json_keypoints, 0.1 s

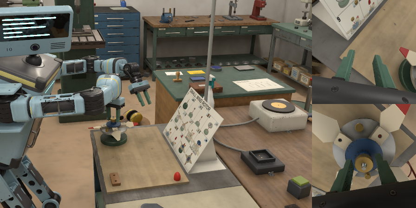R 433 99 137, 0 0 -100, -90 44 0, 41. L 598 247 167, 41 -48 -77, -76 -64 0, 35. Base. Camera 610 -1607 933, 2 92 -38, 100 -1 3
{"right": {"points": [433.1, 98.5, 256.6, 461.0, 85.0, 136.7, 406.0, 112.1, 136.5]}, "left": {"points": [548.7, 305.0, 259.6, 576.7, 229.2, 166.7, 618.8, 264.7, 166.7]}, "base": [0.0, 0.0, 0.000]}

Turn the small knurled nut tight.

{"right": {"points": [433.2, 98.4, 256.7, 461.9, 86.6, 136.8, 405.4, 110.3, 136.6]}, "left": {"points": [548.8, 304.9, 259.3, 576.7, 229.1, 166.4, 618.8, 264.6, 166.4]}}
